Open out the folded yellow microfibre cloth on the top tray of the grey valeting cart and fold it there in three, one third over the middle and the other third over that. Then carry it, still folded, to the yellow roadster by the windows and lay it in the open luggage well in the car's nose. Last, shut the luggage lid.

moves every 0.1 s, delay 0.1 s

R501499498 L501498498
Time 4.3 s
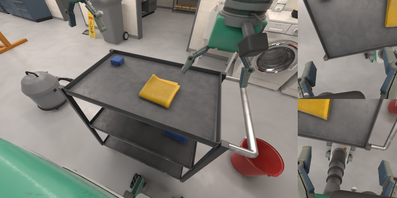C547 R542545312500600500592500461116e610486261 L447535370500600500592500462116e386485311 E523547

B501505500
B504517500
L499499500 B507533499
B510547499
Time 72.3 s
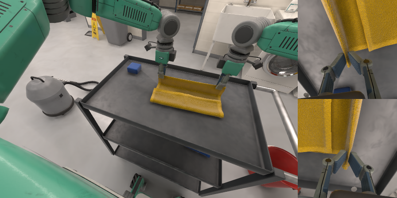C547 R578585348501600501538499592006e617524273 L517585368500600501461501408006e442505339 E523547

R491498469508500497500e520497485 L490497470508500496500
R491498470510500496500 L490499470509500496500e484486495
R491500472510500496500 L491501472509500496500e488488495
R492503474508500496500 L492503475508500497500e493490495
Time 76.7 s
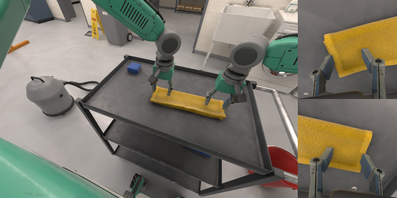C547 R570592329500600499595500467056e624516267 L516592347500600500595500468056e448487329 E523547

R499510499e500511503 L500510499
R499507499500500500490 L500507498500500500490
R497504499500500500490 L501504498500500500490
R495503500500500500490 L504502498500500500490
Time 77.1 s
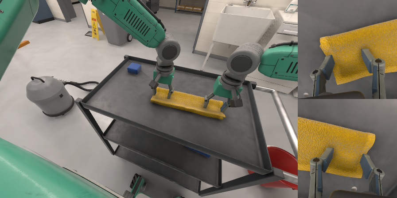C547 R570596329500600500595500468056e624520268 L517596347500600500595500468056e451490331 E523547

R492502502500500500490 L507502497
R491503503500500500490 L509502496500500500490
R490503502500500500490 L509502496500500500490
R491502502499500500490 L508502496500500500490
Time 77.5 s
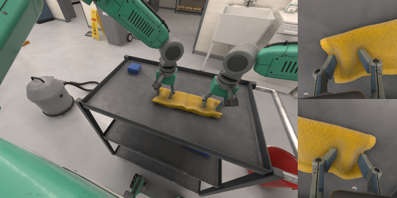C547 R567596331500600500595500468041e622520269 L520596347500600500595500468046e454490330 E523547

R494502501499500500490 L506501497500500500490
R495502501500500500490 L503501498500500500490
R496501500500500500490 L502501498500500500490
R497500500 L501500498500500500490
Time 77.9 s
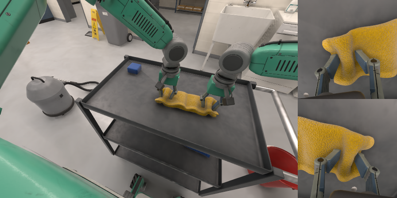C547 R565596331500600500595500468035e620520271 L522596346500600501595500468036e456490330 E523547

R498496499500500500500 L501495498
R499490499500500500490 L500490499499500500490
R499482499500500500490e500496499 L500482499500501499490e492497500
R498476499500500500490e500493498 L499476499500501499491e491494499
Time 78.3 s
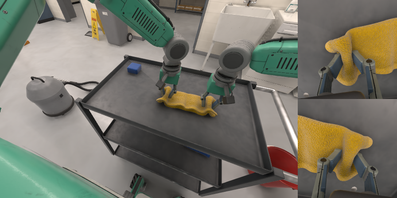C547 R564594331500600499595500468027e620518270 L522594346500600500595500468018e456489329 E523547

R498473499e499491498 L499473498500500500491e492492497
R499473498500500500491e499489498 L500473498500500500493e494492496
R499476493501501501491e503491495 L499476494500500499493e492492497
R497478487501501502493 L497478488499501498493
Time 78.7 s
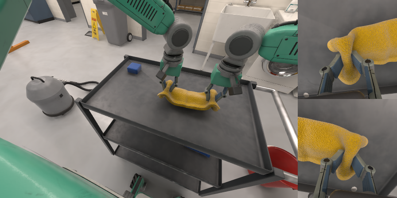C547 R564584331500600500595500468014e620514269 L522583345501600500595500468013e452485327 E523547

R494479477502502504493 L494479480498502496500
R492479470502503505493 L493480475498503494500
R492480467502504506500e519494480 L492481472497504493500
R492483468501504506500e519498481 L493483472497504494500
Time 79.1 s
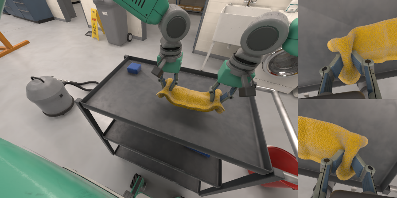C547 R562577323495600503594506466013e625509263 L521577338505600499594494466013e445480325 E523547

R494488474501503506500 L494487478498503495500
R496491482501502504500 L496491484498502496500
R497495490 L497495491
hold
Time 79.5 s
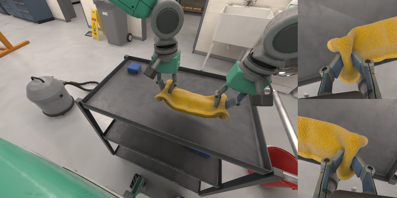C547 R560571312488599505592513462013e631508257 L518571329513599495592486462013e438476323 E523547

R499499499500500501500
hold
hold
hold
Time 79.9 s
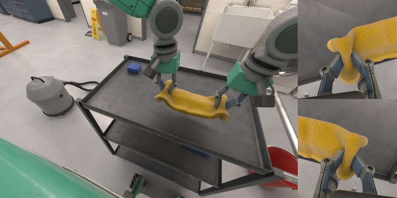C547 R560571312487599505592514462013e632507256 L518571329513599495591486462013e437476323 E523547

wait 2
E498498
E481483
E454457
E426431
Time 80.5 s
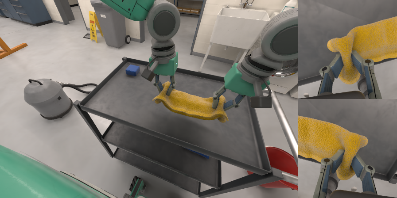C545 R557572313487599504593514465013e631508260 L515572329513599495593486465013e434477320 E521546

E414420
E426430
hold
hold
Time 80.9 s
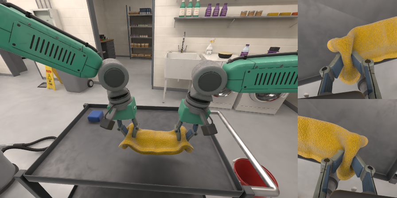C528 R528578323486599500599514496013e615514295 L483578324514599500599486496013e409483291 E503529

hold
hold
hold
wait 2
B498500502
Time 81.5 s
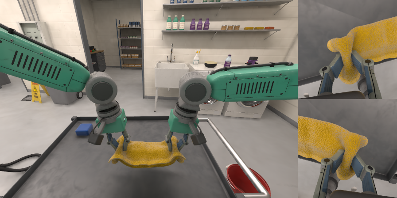C526 R524579323486599500599514501013e612515300 L479579323514599500599486501013e407484286 E500526

B489500512
B475499526
B461499542
B449498554
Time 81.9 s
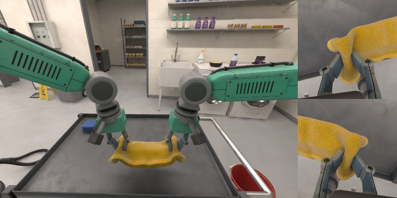C526 R524579323486599499599514500013e613515299 L479579323513599500599487501013e407484288 E500526

B441497563
B437496568
B437496569
B440496565
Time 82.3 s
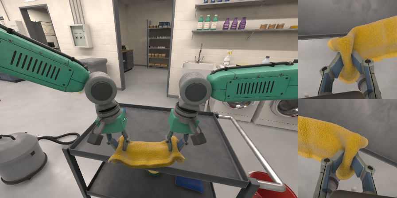C526 R524579323487599500599513500013e615515301 L479579323514599500599486500013e409484291 E500526

B447497557
B459498545
B473499530
B487500514
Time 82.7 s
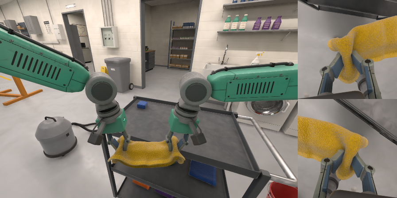C525 R524579324486599500599514500013e614515301 L479579323514599501599486500012e408484290 E500526

B497500507
B501500509
B501500517
L499498498500499500500 B501500525
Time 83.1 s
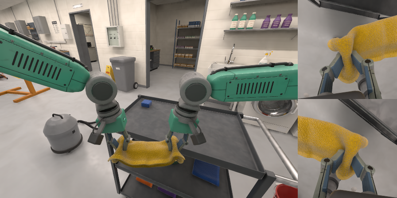C526 R524579323486599499599514500013e612515299 L479579323514599500599486500012e407484286 E500526

B501500534
B500500542
B500500549
L499498498 B500500555
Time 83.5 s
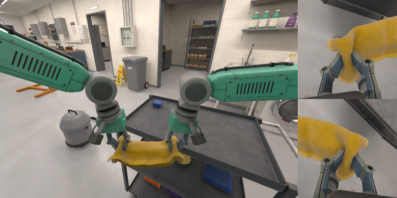C526 R524579323486599499599514500013e613515298 L479579323514599500599486500012e407484287 E500526

B500500561
B500500567
B500500572
B500500577
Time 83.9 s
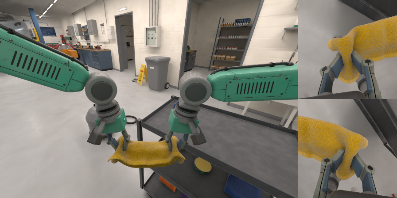C526 R524579323486599499599514500013e612515300 L479579323514599500599486500012e406484286 E500526

B500500581
B500500583
B500500585
B500500588
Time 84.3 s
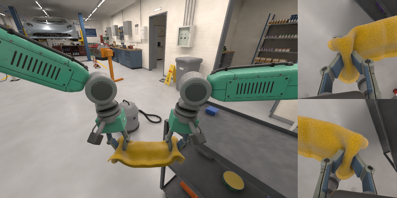C526 R524579323486599499599514500012e614515297 L479579323514599500599486500012e408484289 E500526

B500500589
R500498499501498500500 B500500588
B500500587
B500500586
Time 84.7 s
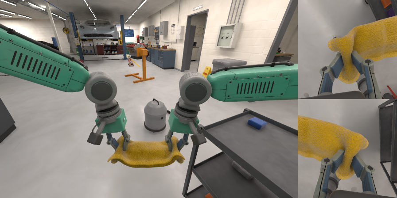C526 R524579323486599500599514501012e615515296 L479579323514599500599486500012e409484289 E500526

R500499499500500500500 B500500584
B500500581
B500500576
B500500572
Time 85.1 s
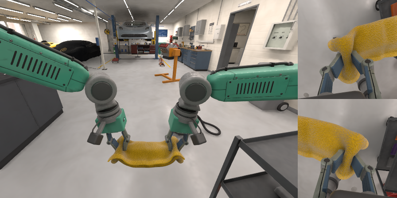C526 R524579323486599500599514500012e614515297 L479579323514599500599486500012e408484288 E500526

B500500567
B500501562
B500501556
B500500549
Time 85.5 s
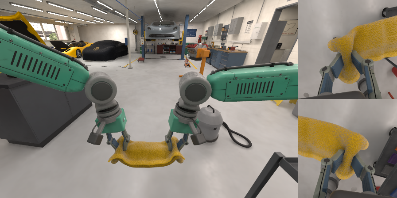C526 R524579323486599500599514500013e614515298 L479579323514599500599486500012e408484288 E500526

B500500542
B500500534
B500500527
B500500519
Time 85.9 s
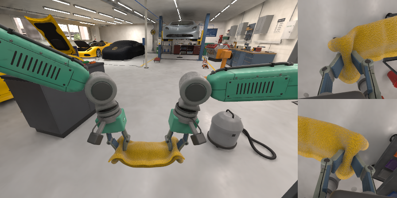C526 R524579323486599500599514500013e613515299 L479579323514599500599486500012e407484287 E500526

B500500511
hold
hold
hold
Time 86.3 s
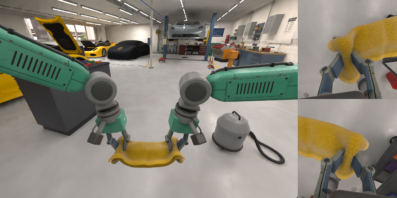C526 R524579323486599500599514500013e612515300 L479579323514599500599486500012e407484286 E500526

hold
R500507499 L500507499
R500517499 L500517499
R500532499e499517506 L500532499
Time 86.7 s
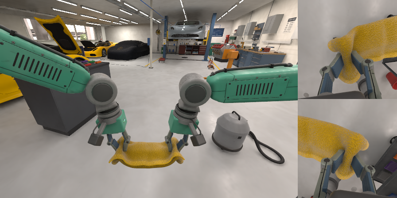C526 R524581324486599500599514500013e612516300 L479581323514599500599486500012e407484286 E500526

R500544499e498523508 L500543499
R500555499e496530510 L500555499
R500561500e494533510 L499561499e521528525
R500564499e493535510 L499565499e523533526
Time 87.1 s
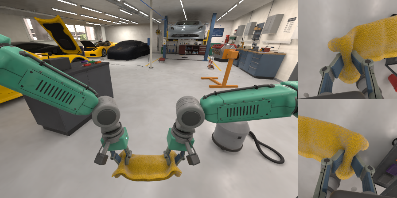C526 R524601324486599499599514500013e611524303 L479601323514599500599486500012e412491293 E500526

R500563499e492536508 L499564499e525535524
R500558499e491534507 L500558499e526533521
R500550499e492530505 L500550499e523531517
R500536499e493522504 L500536499
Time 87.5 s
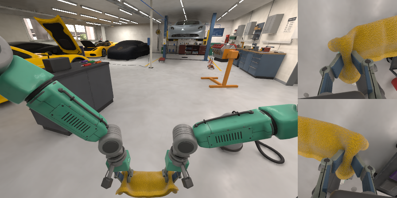C526 R524627324486599499599514500013e608538306 L479627323514599500599486500012e422504302 E500526

R500524499e495516502 L499524499e507513506
R500510499 L499510499e505510504
Le501506503
hold
